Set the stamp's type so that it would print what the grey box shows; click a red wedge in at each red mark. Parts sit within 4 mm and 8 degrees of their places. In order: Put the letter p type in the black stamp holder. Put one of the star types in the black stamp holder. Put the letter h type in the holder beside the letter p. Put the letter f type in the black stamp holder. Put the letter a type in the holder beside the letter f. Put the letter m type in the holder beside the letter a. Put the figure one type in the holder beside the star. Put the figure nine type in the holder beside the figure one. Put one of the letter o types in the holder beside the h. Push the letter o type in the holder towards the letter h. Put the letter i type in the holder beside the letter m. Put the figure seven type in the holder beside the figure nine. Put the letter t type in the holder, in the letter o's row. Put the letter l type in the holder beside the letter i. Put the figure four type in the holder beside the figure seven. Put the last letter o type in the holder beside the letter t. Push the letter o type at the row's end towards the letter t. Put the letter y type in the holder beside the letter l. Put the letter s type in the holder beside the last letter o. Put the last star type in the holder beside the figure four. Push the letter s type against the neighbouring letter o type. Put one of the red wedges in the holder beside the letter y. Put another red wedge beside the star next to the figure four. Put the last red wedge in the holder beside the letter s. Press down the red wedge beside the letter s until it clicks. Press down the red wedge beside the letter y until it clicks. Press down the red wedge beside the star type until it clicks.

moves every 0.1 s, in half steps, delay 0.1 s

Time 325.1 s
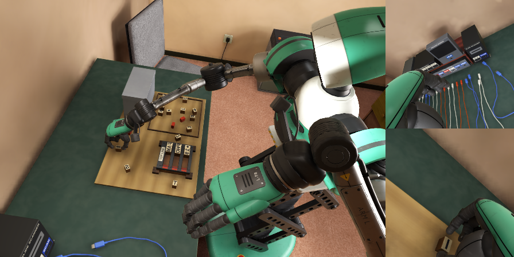C548 R455719415500600501400500504015t515526624i515569625m507544574r490540566l479539560e542670473 L527615306501600500598499519096t515512623i521394624m504394625r487393622l472396602e604622274

Rt500504500i500497500
R504496498i500497500
R516488487500502500500t500504500i500497500
R534476475t500504500i500497500
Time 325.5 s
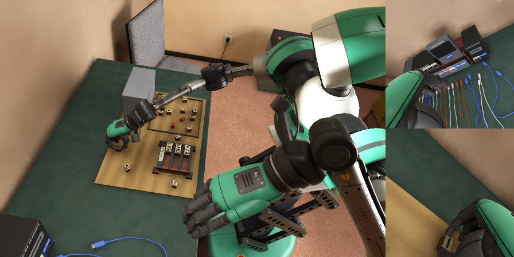C548 R456719415500600501400500504009t515530624i516566625m507544574r490540566l479539560e542670473 L528615306501600500598499519096t515512623i521394624m504394625r487393622l472396602e604622274

R566462459500502500500t500499500i500501500
R597454452500504500500t500503499i500496499l500500499
R620464458500506500500t500507498i501492498m500500497r500500497l501500498e517512520
R633480474502506499500t501511497i501489497l501500497e524514528
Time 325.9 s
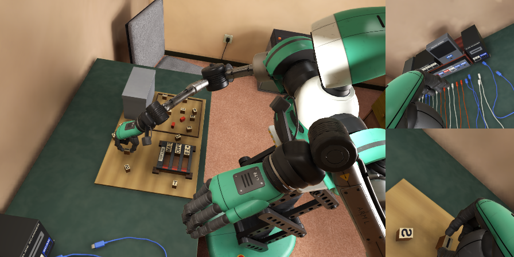C548 R468712407500600500400500506008t515531624i516565625m507544574r490540566l478539560e544671475 L527615306501600500598499519096t515512623i521394624m504394625r487393622l472396602e604622274

R632496499501506497500m500500497r500500497e531518538
R623506515t501511497m500500497r500500497l501501497e537518544
R594512521501502497500m500500497r500500497
R561508518502502499500m500500497l501500498
